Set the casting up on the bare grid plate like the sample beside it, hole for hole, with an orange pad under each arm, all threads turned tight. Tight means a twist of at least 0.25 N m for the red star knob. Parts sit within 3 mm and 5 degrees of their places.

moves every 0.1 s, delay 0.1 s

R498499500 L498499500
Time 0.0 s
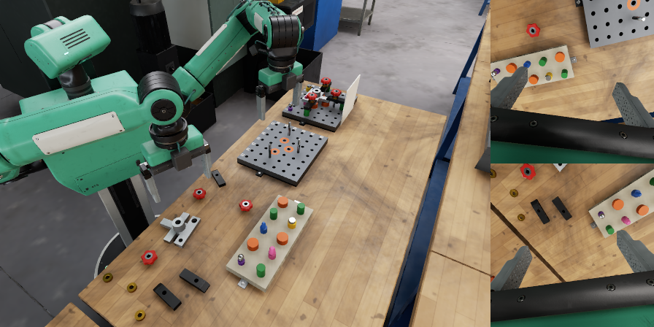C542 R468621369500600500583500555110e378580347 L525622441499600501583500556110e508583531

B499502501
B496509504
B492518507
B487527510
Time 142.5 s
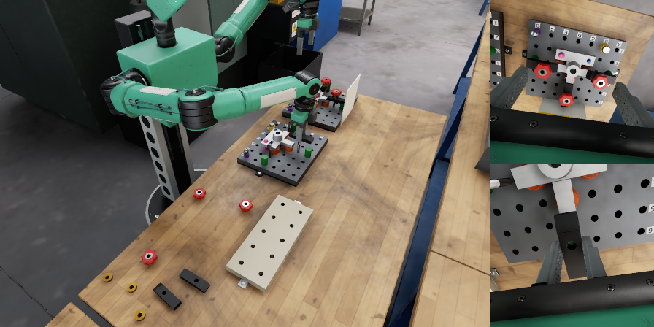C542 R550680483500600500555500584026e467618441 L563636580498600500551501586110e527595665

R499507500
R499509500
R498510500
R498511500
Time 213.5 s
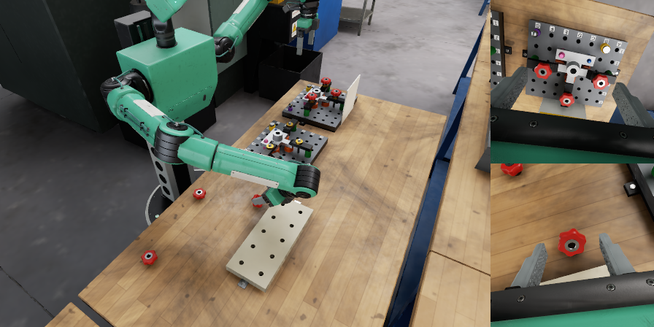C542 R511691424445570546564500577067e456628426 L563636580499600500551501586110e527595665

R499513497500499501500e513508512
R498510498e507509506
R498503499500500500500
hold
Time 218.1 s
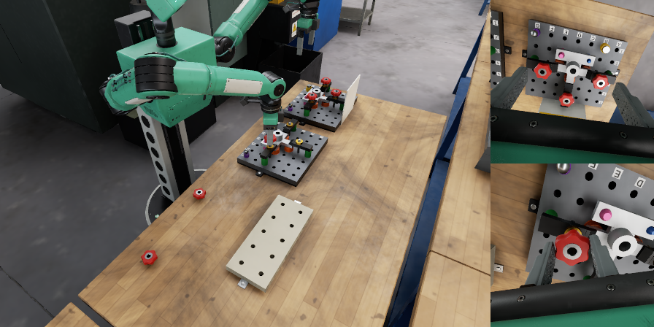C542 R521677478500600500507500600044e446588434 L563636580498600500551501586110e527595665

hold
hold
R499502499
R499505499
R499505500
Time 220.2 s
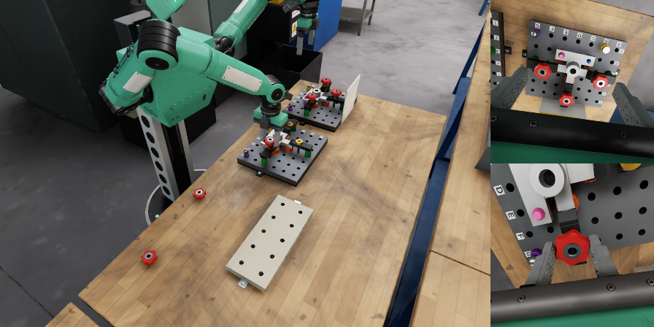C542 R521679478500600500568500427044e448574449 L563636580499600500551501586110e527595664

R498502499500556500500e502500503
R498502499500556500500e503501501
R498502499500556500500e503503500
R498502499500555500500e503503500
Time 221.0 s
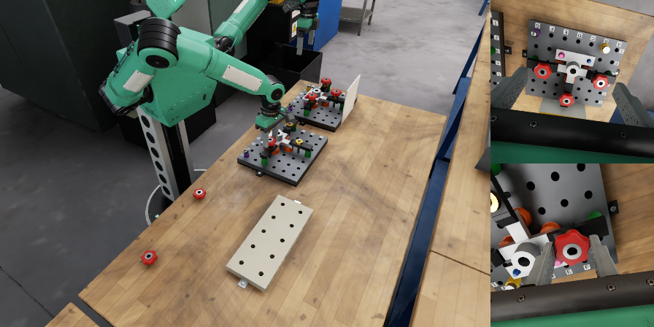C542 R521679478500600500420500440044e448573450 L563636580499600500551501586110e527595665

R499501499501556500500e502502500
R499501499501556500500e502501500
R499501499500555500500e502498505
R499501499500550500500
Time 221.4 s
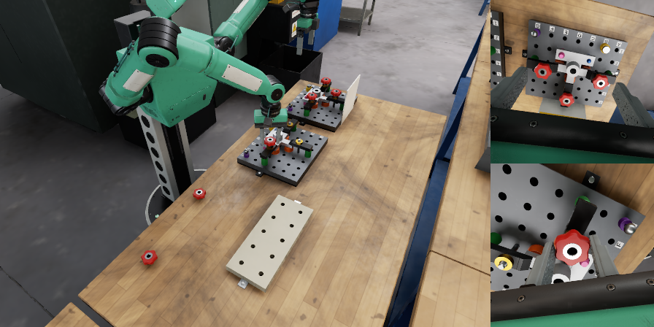C542 R521679478500600500402500519044e448573451 L563636580499600500551501586110e527595665

R499501499500541499500
R499501499500524499500
R499501499500508500500
hold
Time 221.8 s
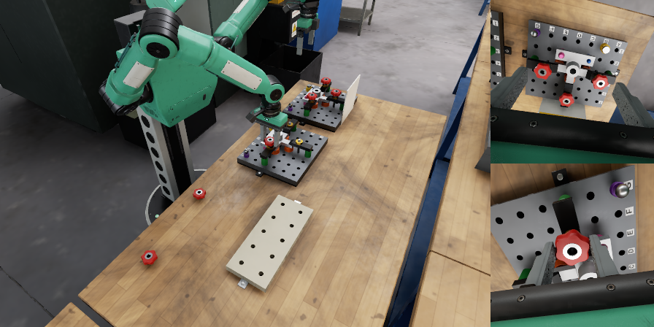C542 R521679478500600500422500562044e449570456 L563636580498600500551501586110e527595664

hold
R499501500500500500511
R499500500500496500500
R498500500500477500500
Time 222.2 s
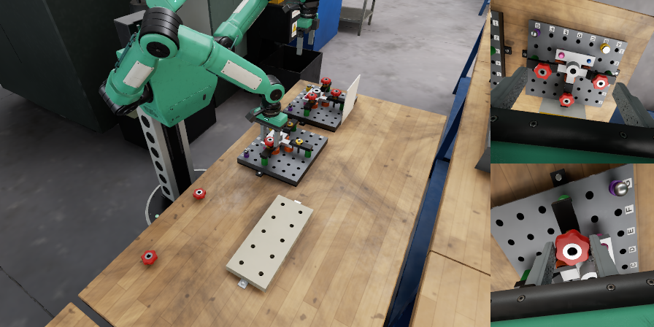C542 R521680478499600500422500562055e449570456 L563636580499600500551501586110e527595664

R498499500500457499500
R498499500500447499500
R498499500500445500500
R499499500500445500500
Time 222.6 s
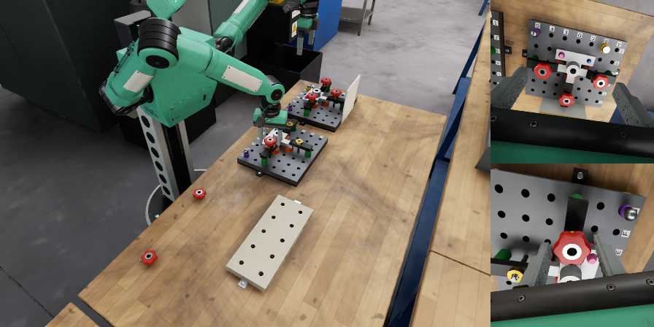C542 R521680478500600500400500502055e448577446 L563636580499600500551501586110e527595665

R499500500500445500500
R498500500500445500500
R498499500500445500500
R499499500500445500500e501518486
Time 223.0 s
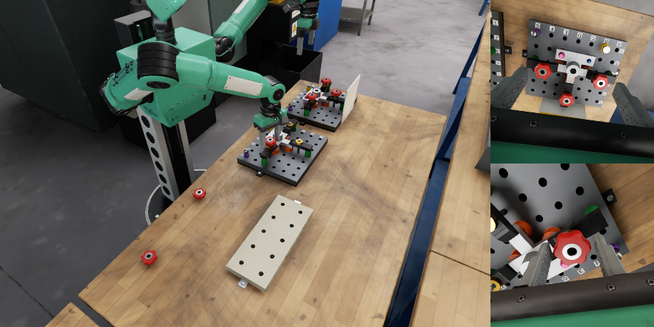C542 R521680478500600500432500427055e447586436 L563636580498600500551501586110e527595665

R499500500500446500500
R499499500500446500500
R498499500500446500500
R498500500501445500500e501516490
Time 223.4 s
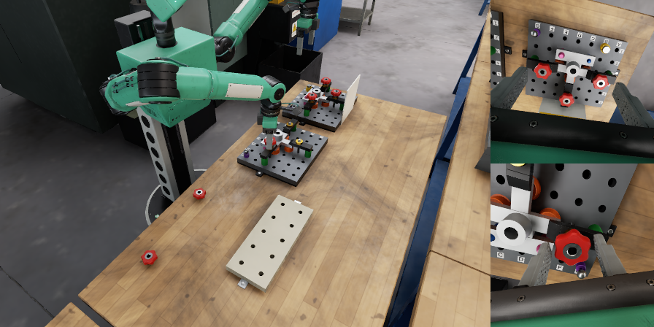C542 R521679478499600500509500400055e447594431 L563636580498600500551501586110e527595665

R498500500501446500500
R499499500500445499500
R498499500500445499500
R499499500500445500500e502515494
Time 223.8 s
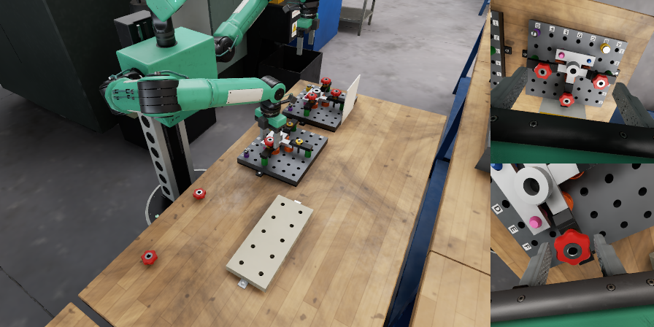C542 R521680478500600500580500440055e447601426 L563636580498600500551501586110e527595665

R499500500500445500500
R499500500500446500500
R498499500500445500500e501512496
R498499500500446500500
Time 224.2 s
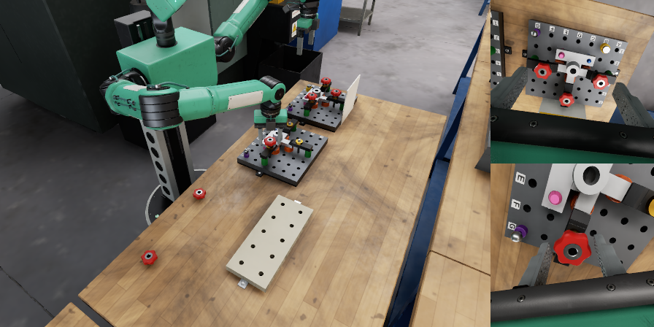C542 R521680478500600500598500519055e447606424 L563636580498600500551501586110e527595665

R499499500500446500500
R499499500500445500500e502511497
R499499500500447500500
R498500500500457500500
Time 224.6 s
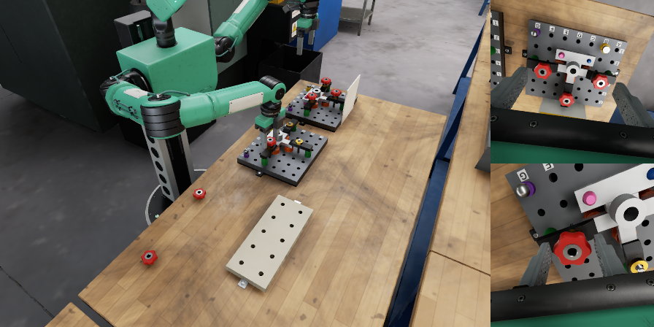C542 R521679478500600500552500585055e448611423 L563636580498600500551501586110e527595665

R498500500500469500500
R498499499500484499500
R498499500500495500500
R499499500500499500500
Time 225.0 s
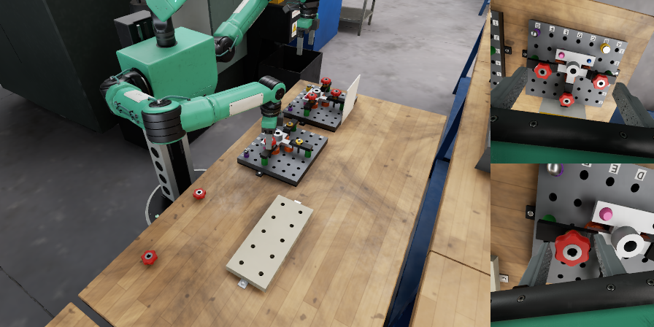C542 R521680478500600500516500599055e448613422 L563636580498600500551501586110e527595665

R499499500500500500460
R499499500500500500460
R499499500500500500460
R499499500500500500490
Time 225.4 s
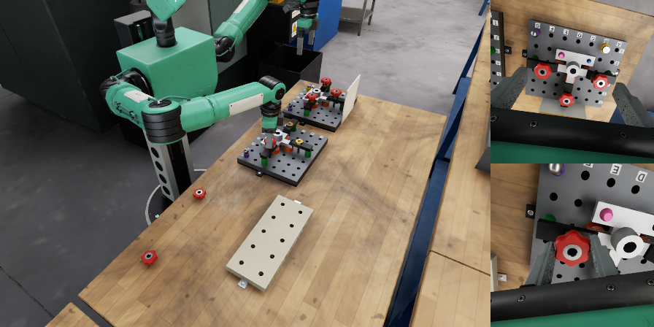C542 R521680478500600500515500599044e448613422 L563636580498600500551501586110e527595665

R499499500500504500490
R499499500500524500490e500494502
R499499500500544500500
R499499500500553500500
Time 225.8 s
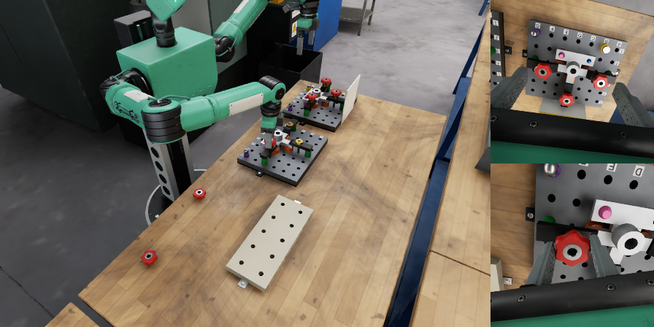C542 R521680478500600500539500592044e448611423 L563636580499600500551501586110e527595665

R499499499500554500500e500489504
R498499499500555500500
R498499499500556500500
R498499499500555500500e500487506
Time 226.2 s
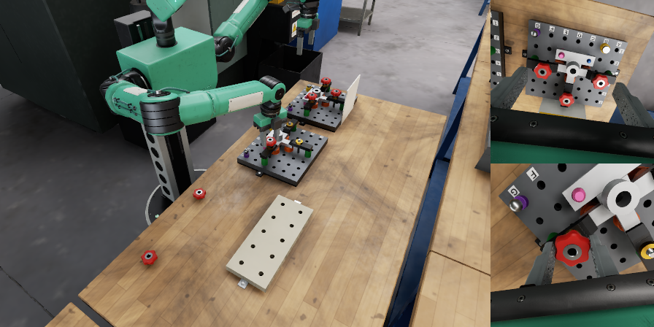C542 R521680478500600500594500533044e447606424 L563636580498600500551501586110e527595665

R498499499500555500500
R498499499500555500500
R498499499500555500500e501486507
R498499499500555500500
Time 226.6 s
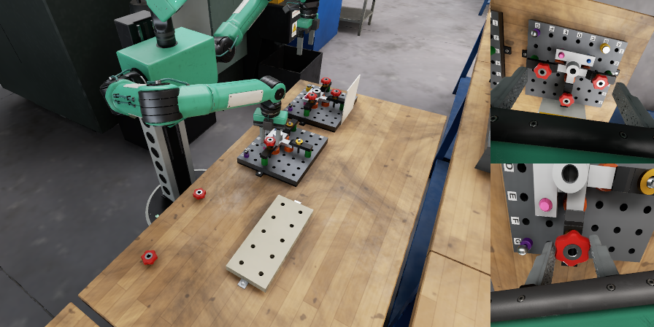C542 R521680478500600500588500452044e447600427 L563636580498600500551501586110e527595665

R498499499500556500500
R497499499500555500500e500485510
R497499499500555500500
R497499500500555500500
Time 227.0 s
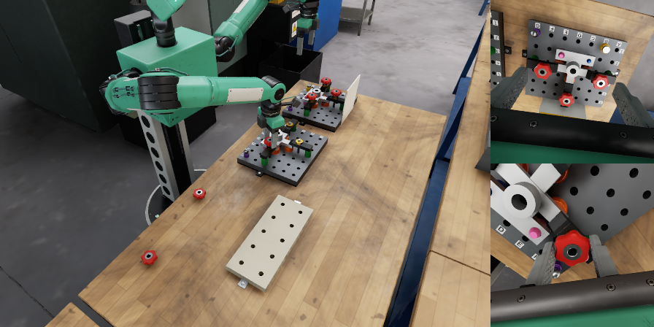C542 R522680478500600500523500403044e447593431 L563637580498600500551501586110e527595665

R497499500500555500500e501483513
R497499500500554500500
R497499500500552500500
R497498500500552500500e502483516
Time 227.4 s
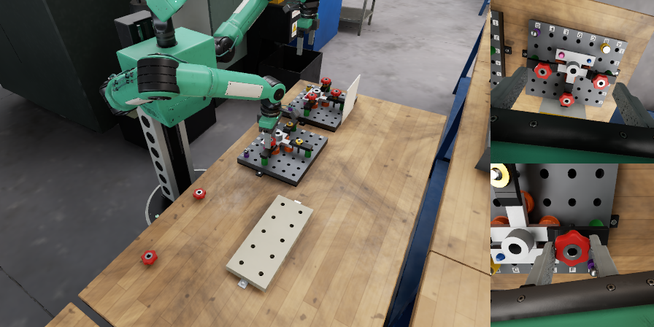C542 R521680478500600500444500417044e447586436 L563636580498600500551501586110e527595665

R497498500500552500500
R498498500500552500500
R498498500500552500500
R498498501500551500500e502482523
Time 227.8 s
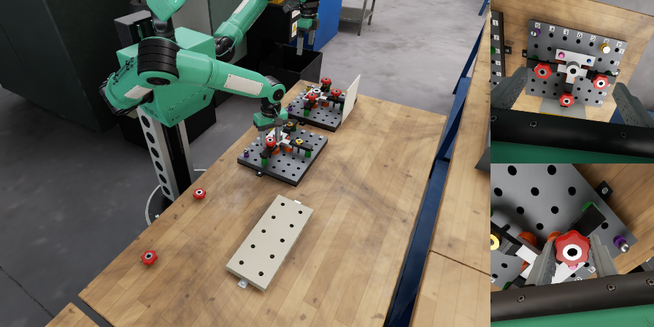C542 R521680478500600500402500482044e448578444 L563636580498600500551501586110e527595665

R498498501500551500500
R498498501500552500500
R498498500500549500500
R499498500500539499500
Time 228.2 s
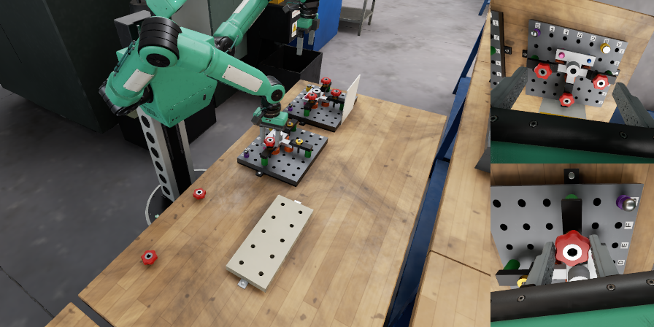C542 R521680478499600500417500557044e449570455 L563636580498600500551501586110e527595665

R499498500500528499500
R499498500500515499500
hold
hold
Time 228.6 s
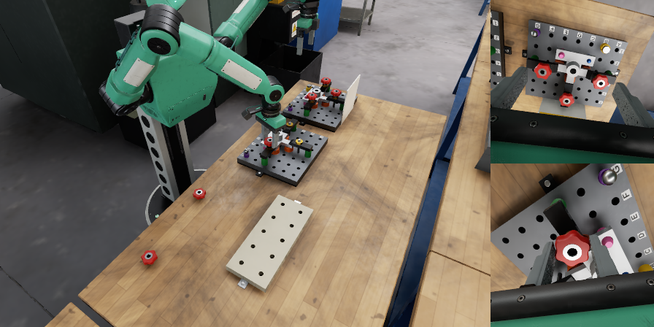C542 R521680478499600500442500582044e449568459 L563636580498600500551501586110e527595665

R499499500500500499511
R499499500500496499500
R498499500500476500500
R498500500500456500500
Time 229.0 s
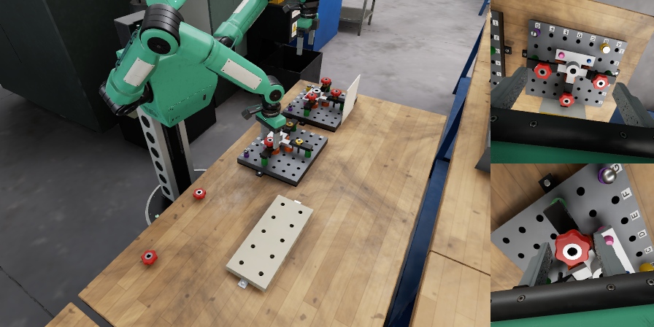C542 R521680478500600500437500577055e449569457 L563636580498600500551501586110e527595665

R499500499500447500500
R499500499500445500500
R499499500500445500500
R498499501500445500500
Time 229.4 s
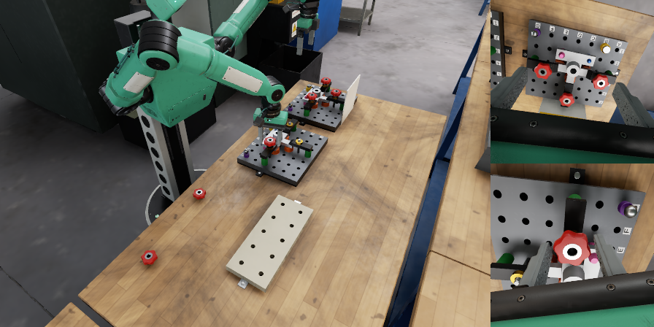C542 R521680478500600500400500508055e448578445 L563636580498600500551501586110e527595665

R498499500500446500500
R498500500500446499500
R498500500500445499500e501518484
R498499500500445500500
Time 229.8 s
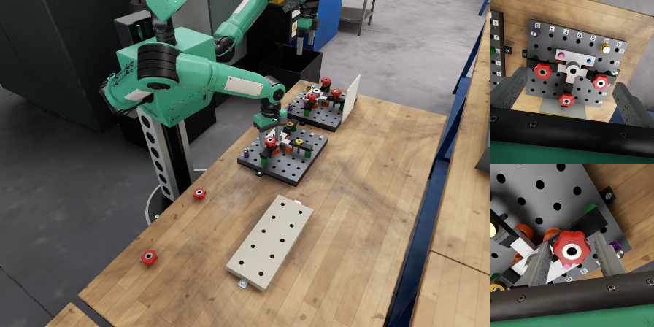C542 R521680478500600500427500432055e447586436 L563636580498600500551501586110e527595665

R499499500500445500500
R499500499500446500500
R499499500500446500500e501517490
R498499500500445500500
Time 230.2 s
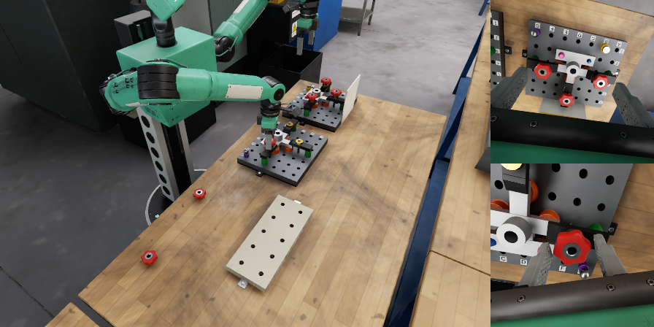C542 R521680478500600500502500400055e447594430 L563636580498600500551501586110e527595665

R498499500500445500500
R499499500500445500500e502515493
R499500500500445500500
R498500500500445500500
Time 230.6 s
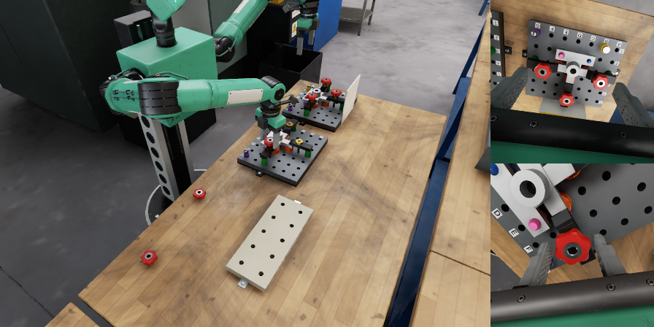C542 R521680478500600500576500435055e447601427 L563636580499600500551501586110e527595665

R498499500501446500500e501514494
R499499500501445500500
R499499500500445499500
R498500500500445500500e502512497
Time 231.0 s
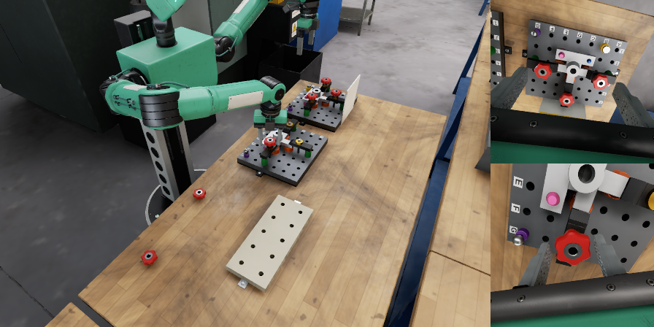C542 R521680478500600500599500513055e447607424 L563636580499600500551501586110e527595665

R499499500500446500500
R499499500500447500500
R498499500500456500500
R498499500500469500500
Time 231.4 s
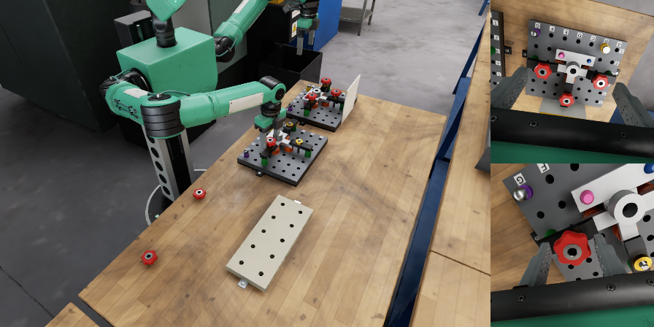C542 R521680478500600500560500580055e448612423 L563636580498600500551501586110e527595665

R499499500500483499500e501502500
hold
hold
R498499500500501500460
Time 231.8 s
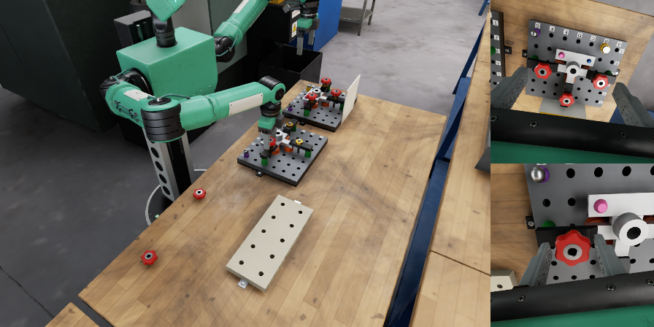C542 R521680478500600500541500591055e448612422 L563636580498600500551501586110e527595665

R498499500500500500460
R499499500500500500460
R499499499500500500490
R499499499500504500490
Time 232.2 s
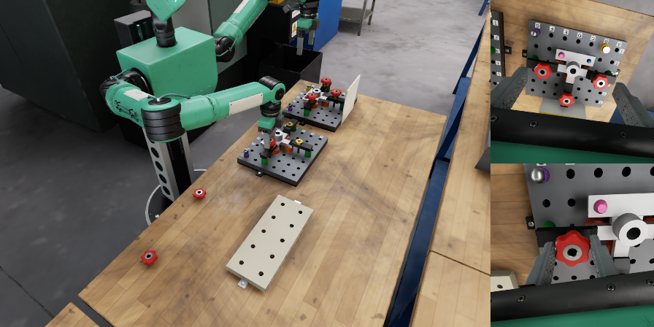C542 R521680478500600500542500591044e448612422 L563636580499600500551501586110e527595665

R499499499500523500490
R499499499500544500500e501491504
R499499499500554500500
R499499499500556500500
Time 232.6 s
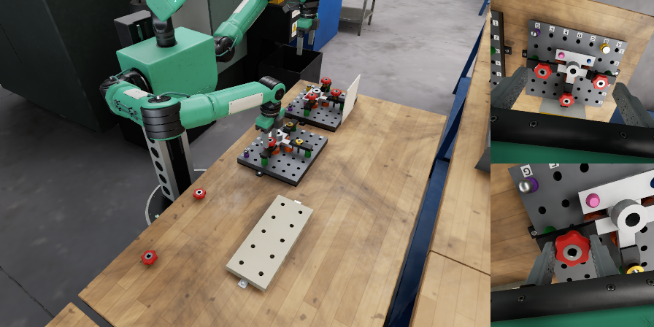C542 R521680478500600500576500564044e448609423 L563636580499600500551501586110e527595665

R499499499500556500500e500488505
R498499499500555500500
R498499499500555500500
R498499499500555500500e500487506
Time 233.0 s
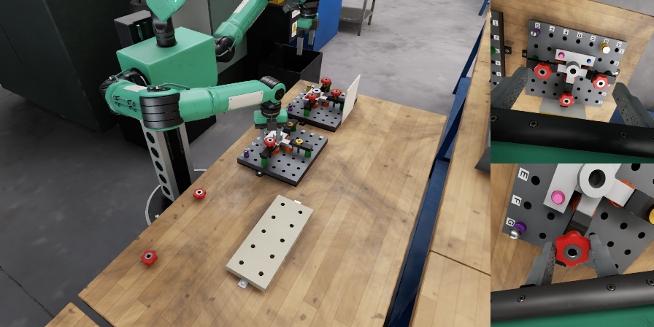C542 R521680478500600500599500486044e447604425 L563637580498600500551501586110e527595665

R498499499500556500500
R497499499500556500500
R497499499500555500500e500485509
R497499499500556500500
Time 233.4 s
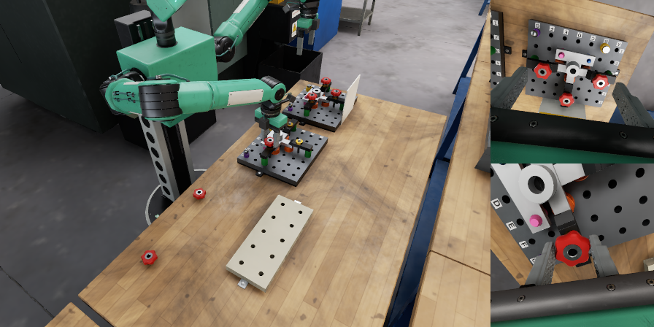C542 R522680478500600500556500417044e447597429 L563637580498600500551501586110e527595665

R497499499500555500500
R497499499500555500500e501483511
R497499500500555500500
R497499500500556500500
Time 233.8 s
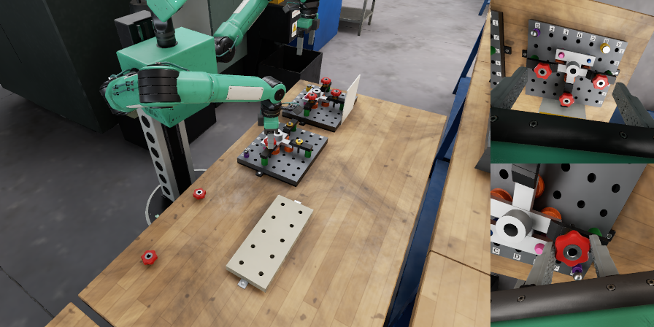C542 R522680478500600500476500403044e447590433 L563636580498600500551501586110e527595665

R497499500500555500500e501483515
R497498500500555500500
R497498500500556500500
R497498501500555500500e502481520
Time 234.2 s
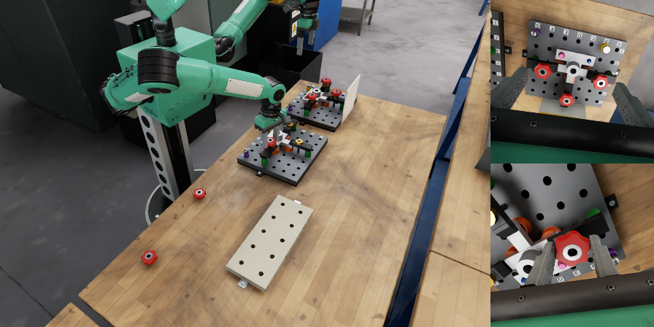C542 R521680478500600500412500453044e448582440 L563637580498600500551501586110e527595665

R498498501500555500500
R498498501500556500500
R498498501500556500500
R498498501500554500500
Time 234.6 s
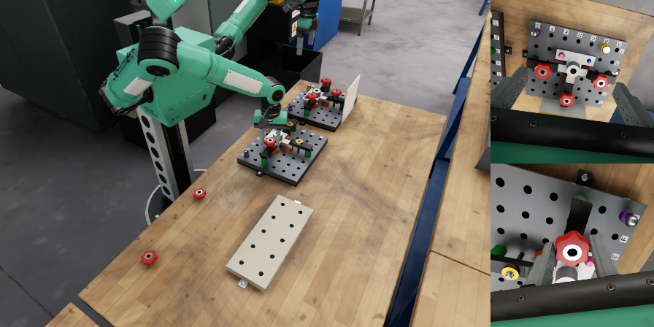C542 R521680478500600500406500535044e448574450 L563636580499600500551501586110e527595665

R499498501500545500500
R499498500500533500500
R499498500500518500500
hold
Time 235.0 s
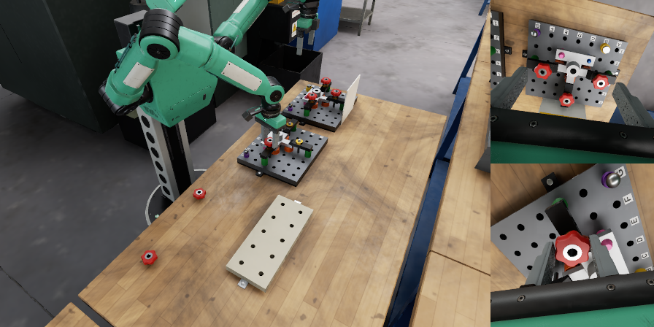C542 R521680478500600500442500582044e449569457 L563636580499600500551501586110e527595665

hold
R499499500500500500511
R499499500500496500500
R499499500500477500500
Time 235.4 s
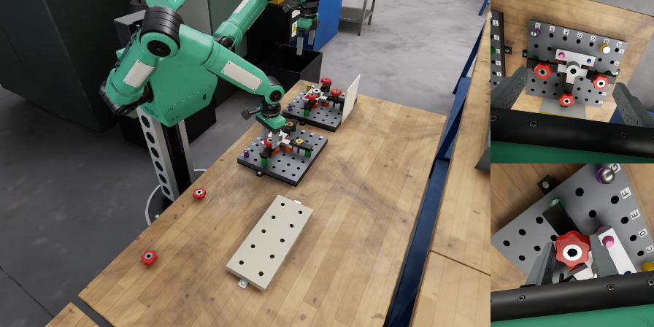C542 R521680478500600500444500583055e449569457 L563636580499600500551501586110e527595665

R499500500500456500500
R498500499500446500500
R498499499500445499500
R498499500500445499500
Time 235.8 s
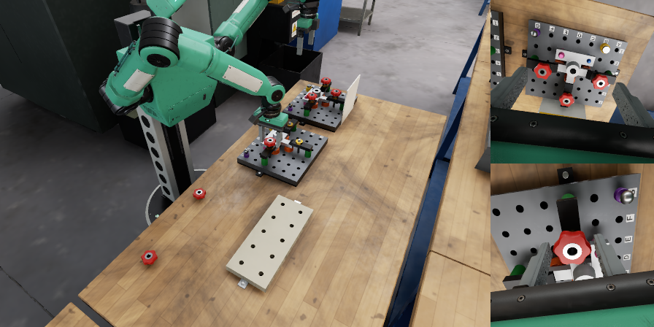C542 R521680478500600500405500531055e448576446 L563636580498600500551501586110e527595665

R498500501500445500500
R499500501500446500500e502519483
R499499500500445500500
R498499499500445500500
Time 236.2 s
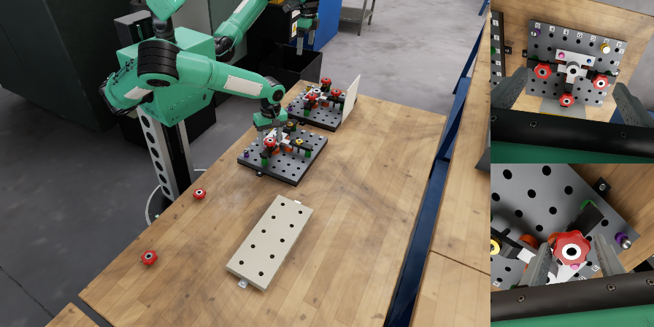C542 R521680478500600500413500450055e448584438 L563636580498600500551501586110e527595665

R498499499500446500500
R499499500500445499500
R499500500500445499500e501517490
R498500500500445500500
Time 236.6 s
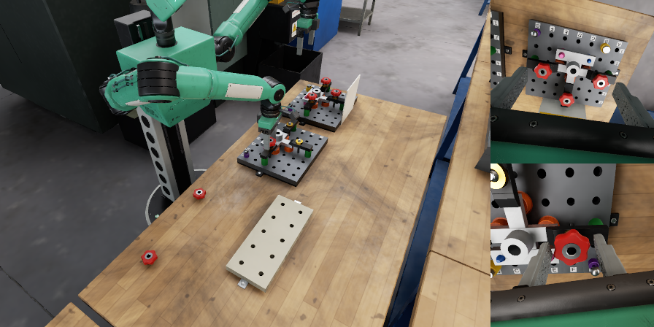C542 R521680478500600500479500402055e447593431 L563636580498600500551501586110e527595665

R498499500500446500500
R499499500500446500500
R499499500500445500500e502515493
R499499500500445500500
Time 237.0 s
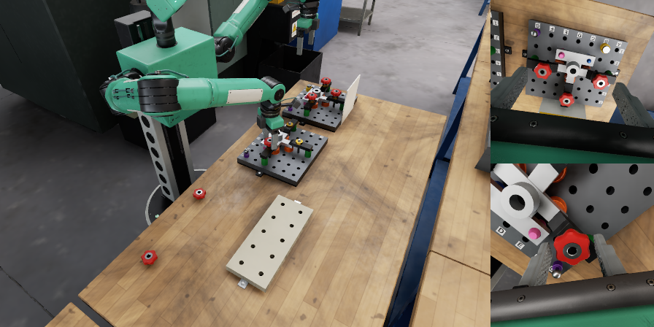C542 R521680478500600500558500419055e447600427 L563636580499600500551501586110e527595665

R498500500500445500500
R498499500500445499500e501512495
R499499500500446500500
R499499500500446500500
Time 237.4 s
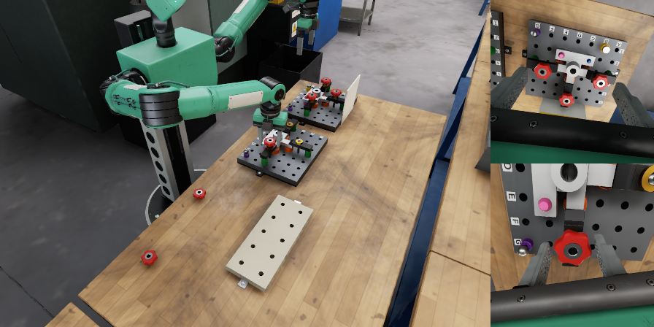C542 R521680478500600500599500489055e447605425 L563636580498600500551501586110e527595665

R499500500501445500500
R498500500500445500500e502512497
R498499500500447500500
R499498501500457500500
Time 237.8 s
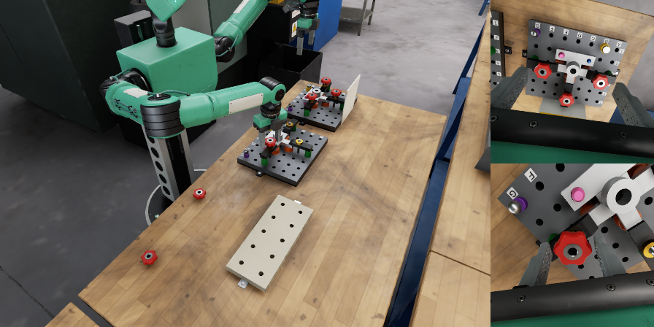C542 R521680478500600500575500566055e448611423 L563636580498600500551501586110e527595665

R499499500500469500500
R499500500500483500500
hold
R498499500
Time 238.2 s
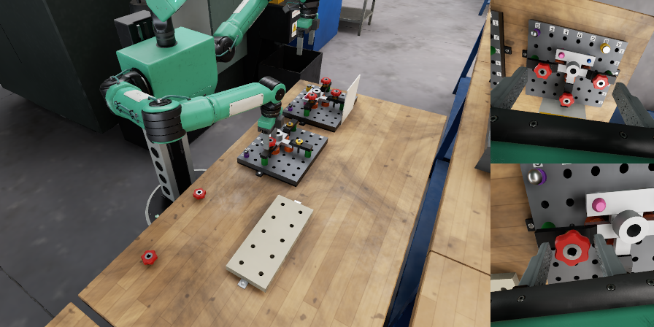C542 R521680478500600500544500590055e448613422 L563636580498600500551501586110e527595665

R498499500500500500460
R498499499500500499460
R499499499500500499460
R499499500500500500490
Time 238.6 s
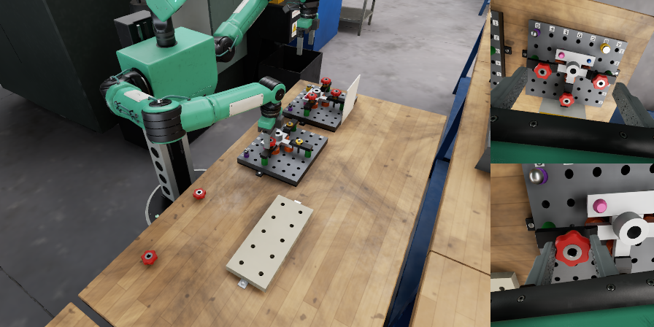C542 R521680478500600500544500590044e448613422 L563636580498600500551501586110e527595665

R499499500500504500490e501497502
R499499500500523500490e500494502
R499499500500544500500
R499499499500553500500e501491504
